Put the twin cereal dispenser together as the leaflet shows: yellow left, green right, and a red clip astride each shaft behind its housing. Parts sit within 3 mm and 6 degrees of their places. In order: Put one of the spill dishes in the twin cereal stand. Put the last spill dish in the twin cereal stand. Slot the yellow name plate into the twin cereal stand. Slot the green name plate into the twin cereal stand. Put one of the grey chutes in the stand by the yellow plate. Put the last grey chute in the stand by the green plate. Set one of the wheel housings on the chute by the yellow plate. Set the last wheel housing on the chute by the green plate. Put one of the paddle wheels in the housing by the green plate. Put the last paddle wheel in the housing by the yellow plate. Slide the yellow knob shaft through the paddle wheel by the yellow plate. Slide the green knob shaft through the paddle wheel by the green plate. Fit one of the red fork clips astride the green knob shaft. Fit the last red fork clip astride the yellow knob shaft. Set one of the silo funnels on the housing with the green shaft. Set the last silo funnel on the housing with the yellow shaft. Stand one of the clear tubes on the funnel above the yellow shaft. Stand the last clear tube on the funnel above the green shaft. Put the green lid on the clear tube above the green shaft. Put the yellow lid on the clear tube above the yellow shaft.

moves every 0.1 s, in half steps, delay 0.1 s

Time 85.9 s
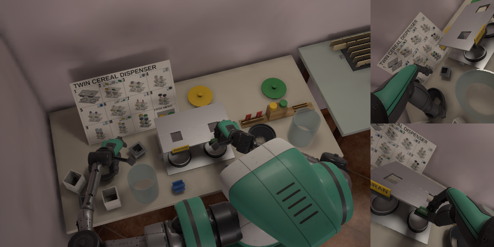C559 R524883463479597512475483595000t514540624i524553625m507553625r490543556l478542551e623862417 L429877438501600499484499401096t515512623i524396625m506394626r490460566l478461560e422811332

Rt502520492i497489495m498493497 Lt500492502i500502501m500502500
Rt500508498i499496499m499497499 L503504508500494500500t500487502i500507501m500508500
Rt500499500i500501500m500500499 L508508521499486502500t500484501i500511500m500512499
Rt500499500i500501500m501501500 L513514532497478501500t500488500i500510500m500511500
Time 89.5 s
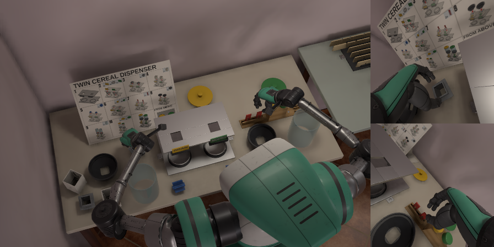C559 R570884498494600502439494579014t515532624i524561625m507562625r490540566l479539559e648841418 L440903465500600500563500422050t515486624i523420626m506420625r490460566l479461560e431838364

L500510500
L500510500500502500500
L501512498
L501512498
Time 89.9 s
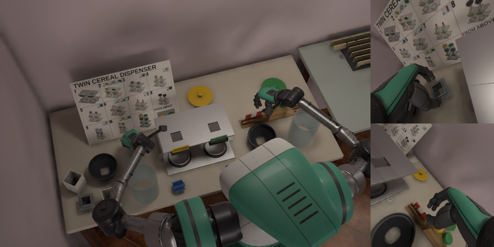C559 R570884498494600502439494579014t515532624i524561625m507562625r490540566l479539559e648841418 L441906465500600500562500422050t515486624i523420626m506420625r490460566l479461560e432838365

L500510500
L500510500
L500512500
L500512500
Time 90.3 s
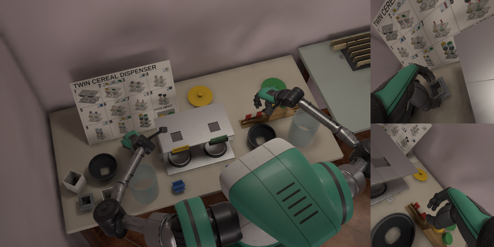C559 R570884498494600502439494579014t515532624i524561625m507562625r490540566l479539559e648841418 L441908465499600500562500422050t515486624i523420626m506420625r490460566l479461560e432839365

L502508501
L502508501
L500508500
L498506499
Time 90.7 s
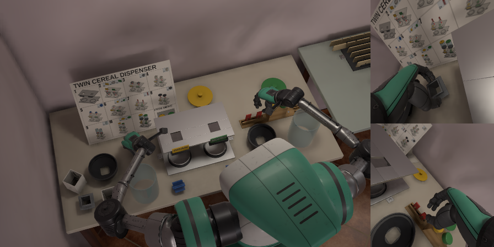C559 R570884498494600502439494579014t515532624i524561625m507562625r490540566l479539559e648841418 L441911465500600500562500422050t515486624i523420626m506420625r490460566l479461560e433840366

hold
hold
Lt500497500i500504500m500503500
Lt500491500i500509500m500509500
Lt500488500i500512500m500512500
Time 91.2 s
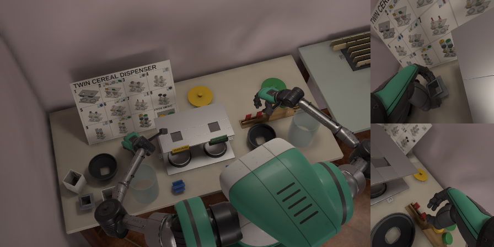C559 R570884498494600502439494579014t515532624i524561625m507562625r490540566l479539559e648841418 L441911465500600500562500422049t515485624i523421626m506421625r490460566l479461560e433840366

Lt500492499i500503499m500503499r500500499l500500499
Lt501483496i499505498m500506497r500500497l500500497
Lt502476494i499508497m500509496l501500497
Li499509498r500500497
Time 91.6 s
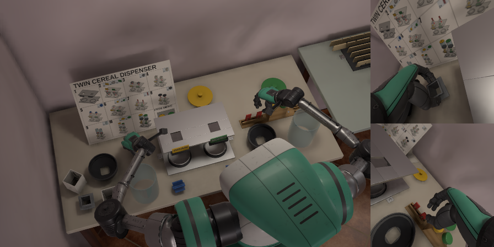C559 R570884498494600502439494579014t515532624i524561625m507562625r490540566l479539559e648841418 L441911465499600500562500422043t514483625i524426625m506423626r490460565l478461558e433840366

Lr500500497l501499498
Ll501500498
Lr500500497l500500498
Lr500500497l500500498
L500496500
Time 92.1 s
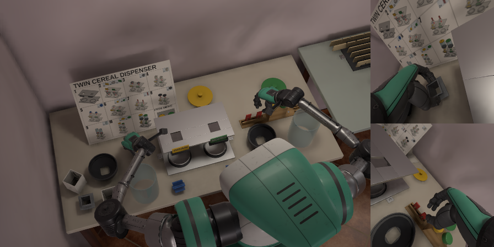C559 R570884498494600502439494579014t515532624i524561625m507562625r490540566l479539559e648841418 L441911465499600500562500422043t514482624i524426625m506423625r490460560l479461554e433840366

L502480501r500499497l500499498
L502456501
L507432499501502498500
L516416498499504497500r499499499l500499499
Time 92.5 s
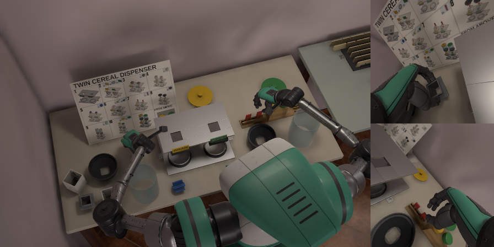C559 R570884498494600502439494579014t515532624i524561625m507562625r490540566l479539559e648841418 L441905465500600500562500422043t514482624i524426625m506423625r490459557l479460552e432839365

L523404501499506497500
L532400503497508497500e488466503
L541400505498512495500r500498499e492466509
L553406508499516493500e497474516
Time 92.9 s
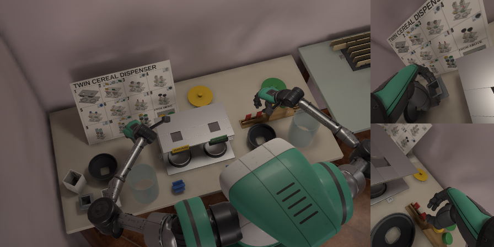C559 R570884498494600502439494579014t515532624i524561625m507562625r490540566l479539559e648841418 L447885465502600499558499418043t514482624i524426625m507423625r490458556l478459551e429833365

L567418511498522490500e503482523
L580434512497526488500e508490532
L592454509495528487500e513496536
L599476503492528488500e517504536
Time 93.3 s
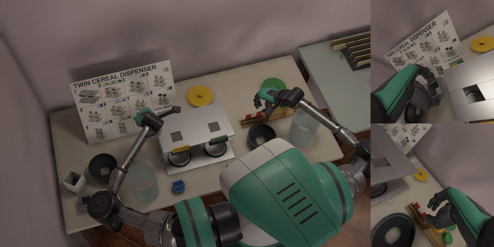C559 R570884498494600502439494579014t515532624i524561625m507562625r490540566l479539559e648841418 L462868467508600497543493410043t514482624i524426625m507423625r490457556l478459551e429828369

L593498501496524489500e519510532
L578516501497518492500
L548530499498512495500
L522532501
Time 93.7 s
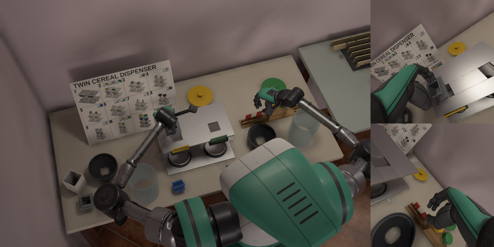C559 R570884498494600502439494579014t515532624i524561625m507562625r490540566l479539559e648841418 L481869467514599491527488405043t514482624i524426625m507423625r490457556l478459551e433830376

L506522501
hold
hold
hold
L498502499501498498500
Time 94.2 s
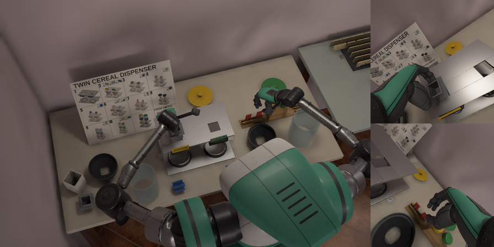C559 R570884498494600502439494579014t515532624i524561625m507562625r490540566l479539559e649841418 L482873467514599491526488404043t514482624i524426625m507423625r490457556l478459551e434832377

L496506498
L496510498498496499500
L498512499498496499500
L500512500
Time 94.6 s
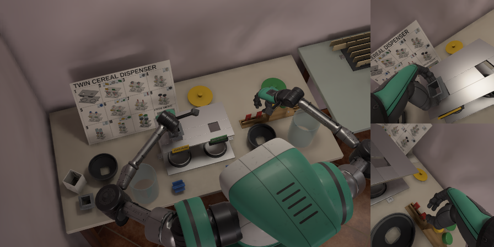C559 R570884498494600502439494579014t515532624i524561625m507562625r490540566l479539559e649841418 L482874467515598491528487405043t514482624i524426625m507423625r490457556l478459551e434833376

L499510502
L497506503502500501500
L496504500503500503500
L501504498505500509500
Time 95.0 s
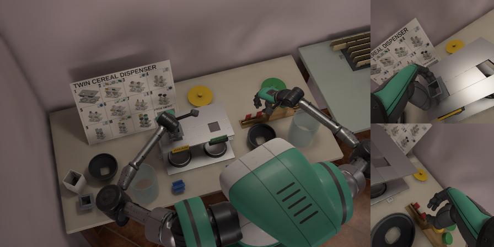C559 R570884498494600502439494579014t515532624i524561625m507562625r490540566l479539559e649841418 L481876468515598492529488405043t514482624i524426625m507423625r490457556l478459551e434834376

L506506496506500511500
L509508495507500514500
L509508495509500515500
L509506495507500514500
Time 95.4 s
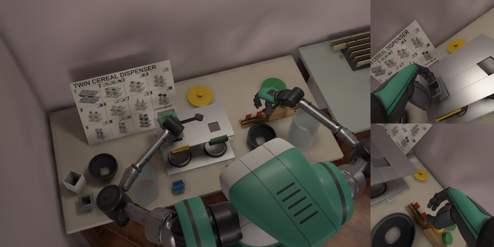C559 R570884498494600502439494579014t515532624i524561625m507562625r490540566l479539559e649841418 L482878467507600496529495405043t514482624i524426625m507423625r490457556l478459551e435834376

L506508496505500509500
L503508499502500505500
L501510498
L500512500
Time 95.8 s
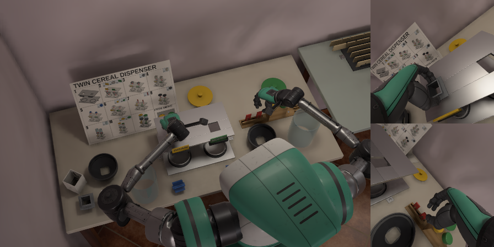C559 R570884498494600502439494579014t515532624i524561625m507562625r490540566l479539559e649841418 L483880467501600500530499404043t514482624i524426625m507423625r490457556l478459551e435835376

L500512500
L500510500
L499510497
L501510498
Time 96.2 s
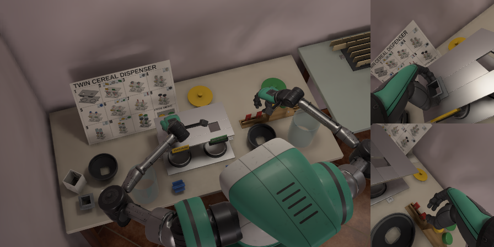C559 R570884498494600502439494579014t515532624i524561625m507562625r490540566l479539559e649841418 L483882467501600499530499404043t514482624i524426625m507423625r490457556l478459551e436836376

L500510500
L500508500
L500504500
hold
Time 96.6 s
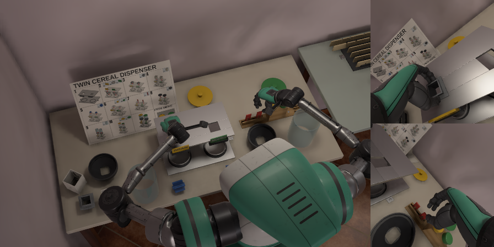C559 R570884498494600502439494579014t515532624i524561625m507562625r490540566l479539559e649841418 L483884467501600500530499404043t514482624i524426625m507423625r490457556l478459551e436837376

hold
Lt503479495i499508498
Lt502487498i499504499m499506498r500501502l500500501
Lt502498500i500498500m500501500r500502506l500501503
Lt501504500i500495500m500498500r500502509l501502505
Ll500501504
